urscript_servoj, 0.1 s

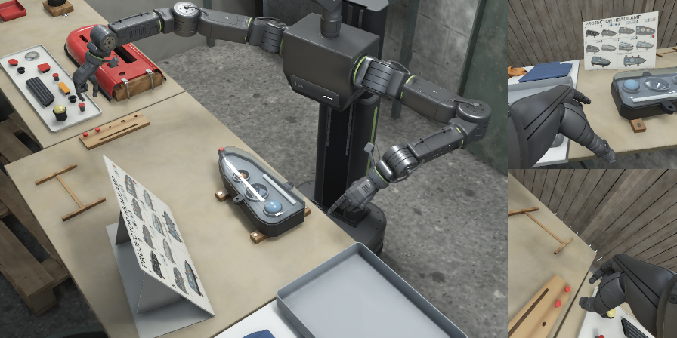R joints 114 59 -116 50 100 -57 5, 619 -558 161, 0 0 -100, 96 -26 0, 16, tips 13 19 105, 13 60 105, 5 36 62, -8 34 55, -18 33 50. L joints 129 90 -127 109 108 -46 23, 482 341 120, 0 -55 -84, -100 1 0, 60, tips 13 11 103, 13 -87 104, 5 -37 62, -8 -33 56, -18 -32 50. Torso joints 630. Base. Camera 1527 933 1311, -56 -49 -67, -64 77 -3
servoj([1.9883, 1.0290, -2.0168, 0.8713, 1.7373, -0.9941, 0.0815]) # right
rq_move(204) # right
set_thumb([0.013, 0.019, 0.105]) # right
set_index([0.013, 0.060, 0.105]) # right
set_middle([0.005, 0.036, 0.062]) # right
set_ring([-0.008, 0.034, 0.055]) # right
set_little([-0.018, 0.033, 0.050]) # right
servoj([2.2534, 1.5719, -2.2184, 1.9065, 1.8897, -0.8065, 0.4066]) # left
rq_move(65) # left
set_thumb([0.013, 0.011, 0.103]) # left
set_index([0.013, -0.087, 0.104]) # left
set_middle([0.005, -0.037, 0.062]) # left
set_ring([-0.008, -0.033, 0.056]) # left
set_little([-0.018, -0.032, 0.050]) # left
set_torso([0.630])
set_base([0.000, 0.000, 0.0000])

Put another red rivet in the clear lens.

servoj([1.9705, 1.0385, -2.0171, 0.8841, 1.7349, -0.9735, 0.0869]) # right
rq_move(203) # right
set_index([0.013, 0.059, 0.105]) # right
set_little([-0.018, 0.032, 0.050]) # right
servoj([2.2534, 1.5714, -2.2183, 1.9068, 1.8893, -0.8066, 0.4076]) # left
set_index([0.013, -0.089, 0.104]) # left
set_ring([-0.009, -0.034, 0.056]) # left
